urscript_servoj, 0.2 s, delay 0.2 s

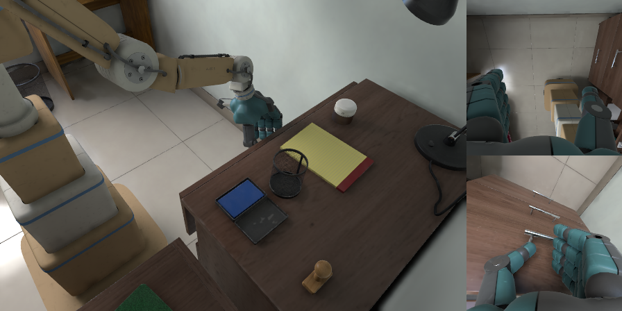R joints 31 9 41 -11 -61 -13, 592 -361 119, 18 -32 -93, 92 39 5, 35, tips 0 -31 180, 43 29 184, 14 29 184, -14 29 184, -43 29 184. L joints 53 15 63 17 -114 99, 654 243 446, 0 0 -100, 0 -100 0, 156, tips 0 97 180, 43 -93 183, 14 -93 183, -14 -93 183, -43 -93 183. Torso joints 661. Camera 38 -837 863, 44 49 -75, 76 -65 2
servoj([0.5409, 0.1544, 0.7084, -0.1893, -1.0690, -0.2245]) # right
rq_move(199) # right
set_thumb([0.000, -0.031, 0.180]) # right
set_index([0.043, 0.029, 0.184]) # right
set_middle([0.014, 0.029, 0.184]) # right
set_ring([-0.014, 0.029, 0.184]) # right
set_little([-0.043, 0.029, 0.184]) # right
servoj([0.9192, 0.2574, 1.0974, 0.2974, -1.9828, 1.7289]) # left
rq_move(0) # left
set_thumb([0.000, 0.097, 0.180]) # left
set_index([0.043, -0.093, 0.183]) # left
set_middle([0.014, -0.093, 0.183]) # left
set_ring([-0.014, -0.093, 0.183]) # left
set_little([-0.043, -0.093, 0.183]) # left
set_torso([0.661])

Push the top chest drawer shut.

servoj([0.5494, 0.2004, 0.6733, -0.1693, -1.0395, -0.2303]) # right
rq_move(201) # right
set_index([0.043, 0.027, 0.184]) # right
set_middle([0.014, 0.027, 0.184]) # right
set_ring([-0.014, 0.027, 0.184]) # right
set_little([-0.043, 0.025, 0.184]) # right
